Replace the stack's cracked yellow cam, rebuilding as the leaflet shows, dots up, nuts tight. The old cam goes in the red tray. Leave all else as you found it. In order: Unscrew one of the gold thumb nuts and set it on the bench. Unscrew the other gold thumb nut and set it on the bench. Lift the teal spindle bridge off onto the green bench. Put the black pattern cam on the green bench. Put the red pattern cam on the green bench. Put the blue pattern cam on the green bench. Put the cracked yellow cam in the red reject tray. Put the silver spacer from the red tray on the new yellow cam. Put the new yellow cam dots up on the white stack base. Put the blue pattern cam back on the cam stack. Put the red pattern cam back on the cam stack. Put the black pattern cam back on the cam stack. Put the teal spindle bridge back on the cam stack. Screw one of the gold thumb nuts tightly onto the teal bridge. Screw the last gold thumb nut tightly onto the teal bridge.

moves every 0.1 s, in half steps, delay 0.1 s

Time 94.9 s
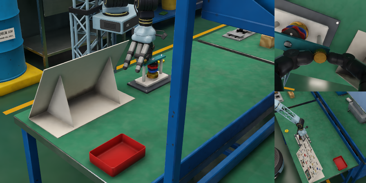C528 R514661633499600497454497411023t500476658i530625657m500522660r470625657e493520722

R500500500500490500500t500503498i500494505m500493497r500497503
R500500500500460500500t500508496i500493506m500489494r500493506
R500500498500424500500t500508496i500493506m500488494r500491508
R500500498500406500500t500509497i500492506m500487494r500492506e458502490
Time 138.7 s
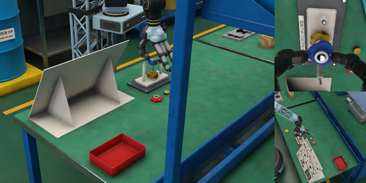C528 R524664644502600499573498431040t500466658i530617664m500530661r470614665e483519722

R500450500t500507497i500499500r500497502e489486524
R500468500t500508497i500495503m500486494r500497502e491492514
hold
R500500500t500509496i500493505m500484493r500497502
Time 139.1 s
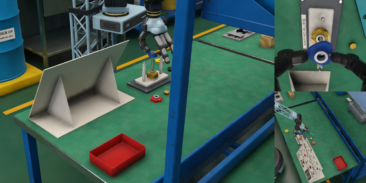C528 R524655644502600499573498431040t500466658i530614665m500529661r470610668e482516727

Ri500494504r500497502
Rt500510496i500508494m500483493r500508494
Ri500512491r500512491
Ri500512491r500512491
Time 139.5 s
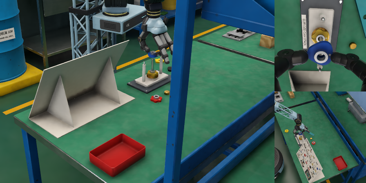C528 R524656644502600499573498431040t500466658i530613666m500529661r470612667e481516727

Ri500509493r500510492
Ri500506495r500507494
Ri500504496r500505495
hold
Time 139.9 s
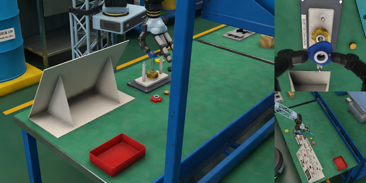C528 R524656644502600499573498431040t500466659i530625657m500529661r470624657e481516727

hold
hold
hold
R538500490500508500500
R575502479500516500500
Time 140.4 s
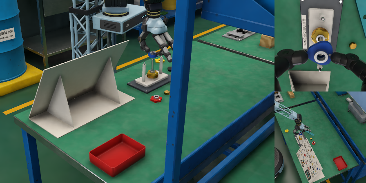C528 R524656644502600499573498431040t500466659i530626655m500529661r470626655e482516726

R597512474500520502500
R593520476500522500500
R589528480500524500500
R587536482500526500500
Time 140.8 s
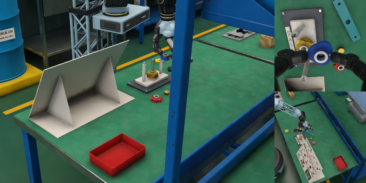C528 R541658640502600500563499422040t500466659i530626655m500529661r470626655e491521720

R588544486500524500500
R584548488500520498500
R582552491498518498500e551544468
R578556491498518498500
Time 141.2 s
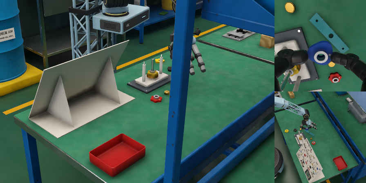C528 R559666637501600501549500413040t500466659i530626655m500529661r470626655e503529713

R572562491500520498500
R566568491500520498500
R558574492498518500500
R546570494498516500500
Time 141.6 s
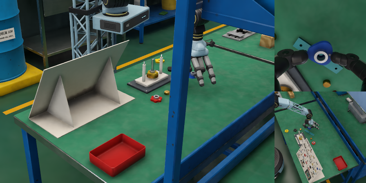C528 R574679635502600501536500407040t500466659i530626655m500529661r470626655e515540706

R526550497498510498500
R508528500
R500510500
hold
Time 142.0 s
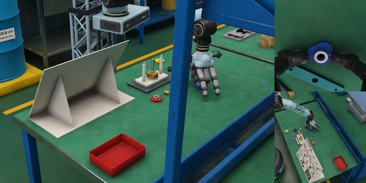C528 R580690634502600500529500404040t500466659i530626655m500529661r470626655e522547703

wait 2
Rt500505498m500491497r500499501
R498500500500502500500t500499500m500499500r500499500
Rm500501500r500500499
R500500500500500500500t500499500r500501499
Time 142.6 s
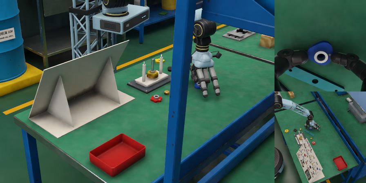C528 R580690634502600500528499404040t500466659i530626655m500529661r470625656e521547703

R500498500t500498500m500502500
R500494500m500504500r500503498
R500480500t500495503i500499501m500506501r500501500
R498462500500498500500t500497502
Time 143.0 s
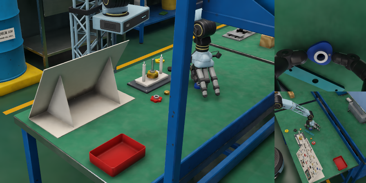C528 R580690634502600500528499404043t500465658i530626655m500531661r470625656e521547703

R486442501500494500500t500498501
R468430503500490500500
R444424508500482500500i500500501
R426424513500472502500
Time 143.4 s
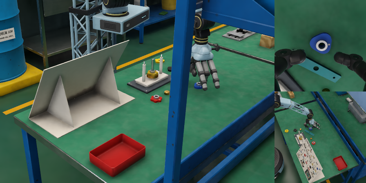C528 R577679634503600500532499405050t500462660i530625656m500536662r470625656e517541707

R411430516500462502500
R405440516500456502500e417448528
R399450516502458500500
R395456516502462500500
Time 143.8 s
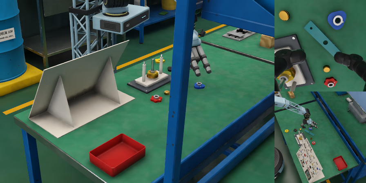C528 R560665637502600499554498416051t500462660i530625657m500536662r470625656e503529713

R393464521502470502500
R393470523500480502500
R391478525
R395484524500496500500
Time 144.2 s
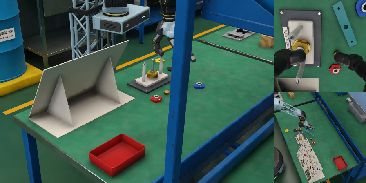C528 R539657641502600499572498430051t500462660i530625657m500536662r470625656e488520721

R433492517
R474496507
hold
hold
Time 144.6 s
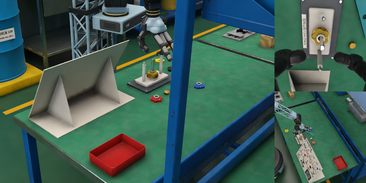C528 R524655645503600499573497432051t500462660i530625657m500536662r470625656e481515727

R500528500
R502558500
R502578500
R500578500
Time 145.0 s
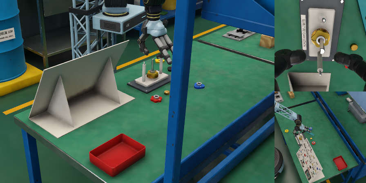C528 R524660645502600499573498432051t500462660i530625657m500536662r470625656e482517724

R500574502
R500568502e506528460
R500548500
R498528500
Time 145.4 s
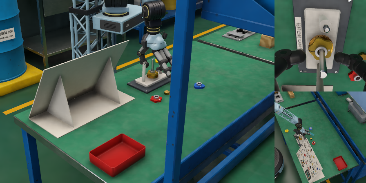C528 R525676645502600500573498431051t500462660i530625657m500536662r470625656e484523715

R500512502
R500504502
hold
hold
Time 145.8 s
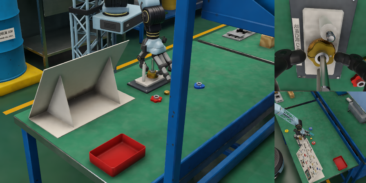C528 R524680645502600499573498432051t500462660i530625657m500536662r470625656e485525713

Rt500502498m500498498
Rt500505498m500495498
hold
Rm500496499
Rm500499500
Rt500497502
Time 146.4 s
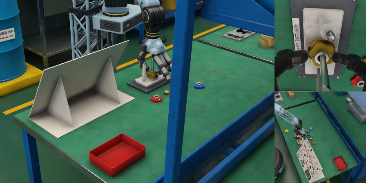C528 R524680645502600499573498432042t500466658i530625657m500532660r470625656e485525713

Rt500500501i500498502m500494498r500497503
Ri500496503r500495505
R500500500t500503498m500492498r500494505
Rt500503498i500497503
Rt500504498i500495504m500491498
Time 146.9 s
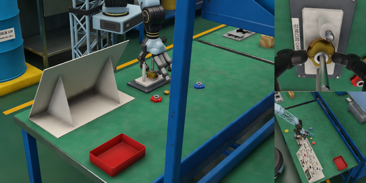C528 R525680644502600499573498432042t500466658i530621660m500531660r470620661e485525713

R500496502i500494505m500491497r500496503
R500490502m500490497r500495504
R500476500t500504498i500496503m500489496r500495504
R498464500t500505498i500497502r500496503
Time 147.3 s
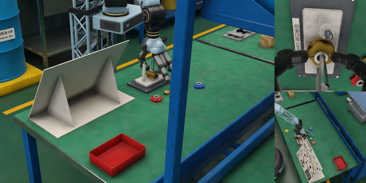C528 R525678645502600499573498432041t500466658i530616665m500530661r470615665e485525714

R498450500i500497502m500488495r500497502
R498442500t500506498i500497502m500487495r500497502
R500436500t500506498i500496502m500486494r500497502
R500436500t500507497i500496502m500485493r500497502
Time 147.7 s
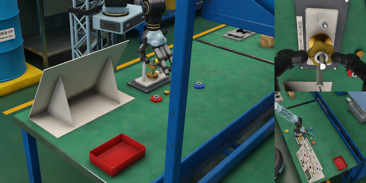C528 R525668644502600499573498432041t500466658i530612667m500530661r470611667e483521719

R500436500i500497502m500484493r500497502
R500442500t500508497i500498502r500497502
R498462500i500497502m500483492r500497502
R500486500
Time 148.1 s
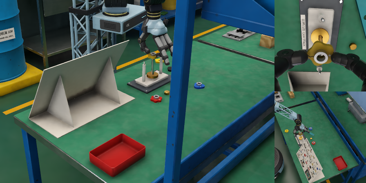C528 R525656645502600499573497432041t500466658i530608669m500530661r470608669e482516726

R500498498t500510496i500497502m500482491r500497501
hold
Rt500511495i500497502m500481491r500497502
R502500500
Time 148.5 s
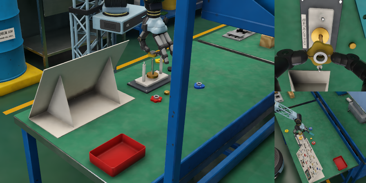C528 R524655644502600499573498432041t500465659i530605671m500529660r470605671e482516727

R504500502t500512495m500480490r500496502 B500500499
Rt500513495i500498501m500479490
B500500498
R502500500t500514494i500497501m500477489r500497501 B500500497
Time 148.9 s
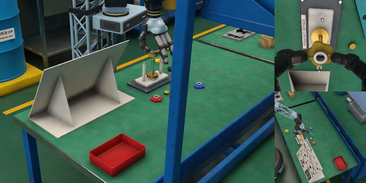C528 R525655645502600499573498431041t500465659i530603673m500529660r470601673e482516727

Ri500497502m500477488r500497502 B500500496
R504500502t500515493i500496502m500476488r500497502 B500500496
R506498504500498500500i500496502r500497502 B500500496
R508498504 B500500495
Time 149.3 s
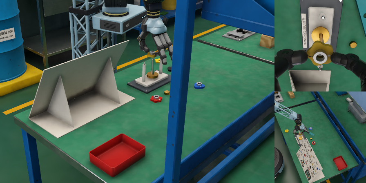C528 R524655644502600499572498431041t500465659i530599675m500529660r470598675e481516727

R510500504500498500500 B500500494
R510500504500498500500i500498501r500498500 B500500493
R512500505 B500500493
R512498505500498500500 B500500493
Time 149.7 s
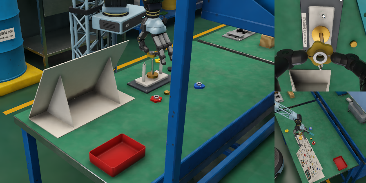C528 R523655644502600499572498431041t500465659i530596676m500529660r470595676e481516726

R514500507500496500500 B500500492
R516500507 B500500491
R518500507500496500500 B500500491
R518498507 B500500491
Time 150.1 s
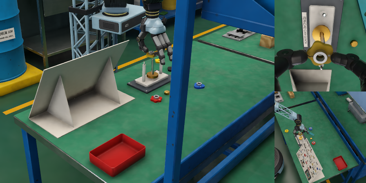C528 R523655644502600499572498430041t500465659i530596676m500529660r470594676e480515726

R518500507500496500500 B500500490
R518500509 B500500489
R520500509500496500500 B500500488
R524498509500496500500 B500500488
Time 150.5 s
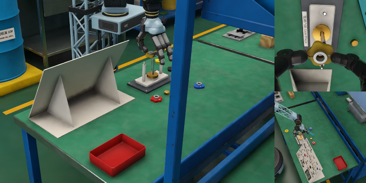C528 R522655643502600499571498430041t500465659i530596676m500529660r470594676e480515726

R524500509500496500500 B500500487
R524500511500496500500 B500500487
R525500513500494500500 B500500486
R529498513500494500500e502500498 B500500486
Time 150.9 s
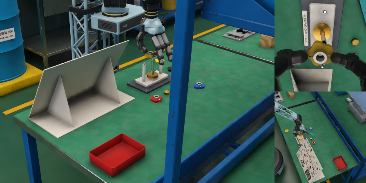C528 R521655643502600499571498430041t500465659i530596676m500529660r470594676e479515725

R531500513500494500500e502502498 B500500486
R528500511500494500500e506502500 B500500485
R531500513500494500500 B500500484
R531498513500494500500 B500500484
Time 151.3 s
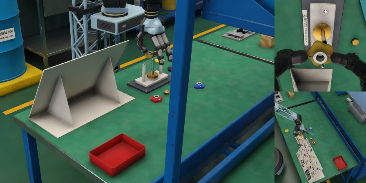C528 R521655643502600499571498430041t500465659i530596676m500529660r470594676e477516725

R533500515500494500500 B500500484
R535500515500494500500 B500500483
R535500515500494498500 B500500482
R535500515502494498500 B500500482
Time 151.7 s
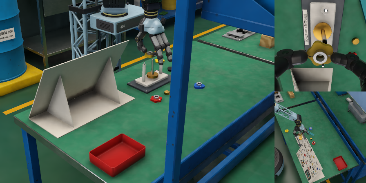C528 R521655643501600499571498430041t500465659i530596676m500529660r470594676e477515724

R537500514502492500500 B500500482
R541500516500492500500 B500500481
R541500516500492500500 B500500480
R537498516500494500500 B500500480
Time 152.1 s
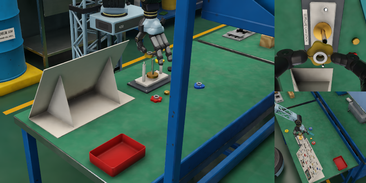C528 R520656643502600499571498429041t500465659i530596676m500529660r470594676e475516723

R541498516500494500500 B500500480
R543500518500492500500 B500500480
R543500518500492500500 B500500479
R543500518500492500500 B500500478
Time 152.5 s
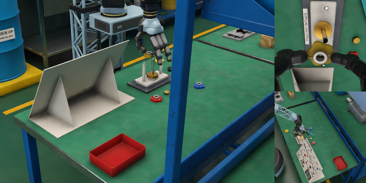C528 R520655642502600499571498429041t500465659i530596676m500529660r470594676e474515723

R543500518500492500500 B500500478
R547500518500490498500 B500500478
R547500518500490498500 B500500478
R547498518500492500500 B500500477
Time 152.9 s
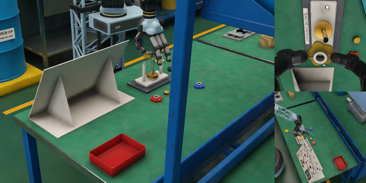C528 R520655642502600499571498429041t500465659i530596676m500529660r470594676e473515722

R547498520500492500500 B500500477
R549498520500490500500 B500500477
R549500520500490500500 B500500476
R551500520500492500500 B500500476
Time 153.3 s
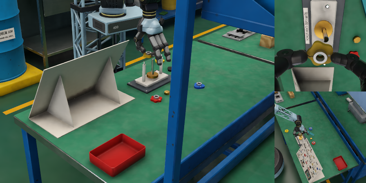C528 R519655642502600499571498429041t500465659i530596676m500529660r470594676e472515722

R551500520500492500500 B500500475
R551500520500490500500e510502498 B500500475
R551500522500490498500 B500500475
R551500522500490498500 B500500475
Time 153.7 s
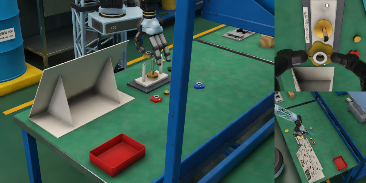C528 R519655642502600499570498429041t500465659i530596676m500529660r470594676e470516721

R553498522500490500500 B500500475
R555500522500490500500 B500500475
R555500522500490500500 B500500474
R553500522500490500500 B500500474
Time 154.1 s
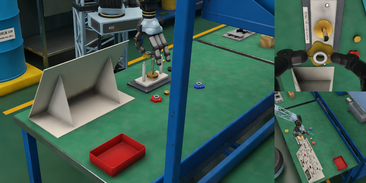C528 R519655642502600499570498429041t500465659i530596676m500529660r470594676e468516720

R555498522500490500500 B500500474
R555500524502490500500 B500500474
R555500524502490500500 B500500473
R555500522500490498500 B500500473
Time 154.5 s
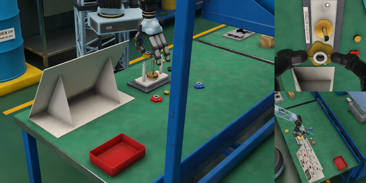C528 R519655642501600499570499428041t500465659i530596676m500529660r470594676e467516719

R555500522500488498500 B500500473
R557500524500488500500 B500500473
R559500524500490500500 B500500473
R559500524500490500500 B500500473
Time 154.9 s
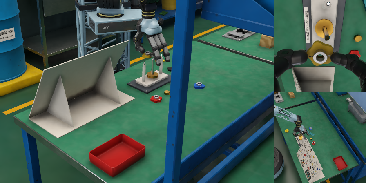C528 R518655642502600499570498428041t500465659i530596676m500529660r470594676e465516718

R557498524500488500500 B500500473
R557500522500488500500e514502493 B500500473
R557500524500490498500 B500500473
R557500524500490498500 B500500473
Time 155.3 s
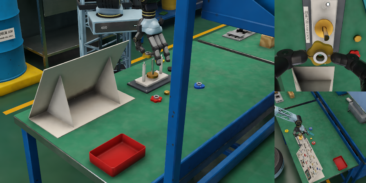C528 R519655642502600499570498429041t500465659i530596676m500529660r470594676e464516717

R557498524500490500500 B500500472
R559498524500488500500 B500500472
R559500524500488500500 B500500472
R559500524500490500500 B500500473
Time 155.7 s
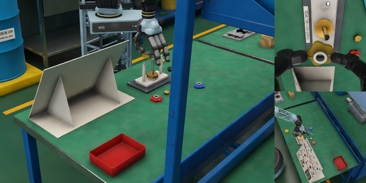C528 R518655642502600499570498429041t500465659i530596676m500529660r470594676e462517716

R559500524500490500500 B500500473
R559498524500488498500 B500500473
R557498524500488498500 B500500473
R557500524500490500500 B500500473
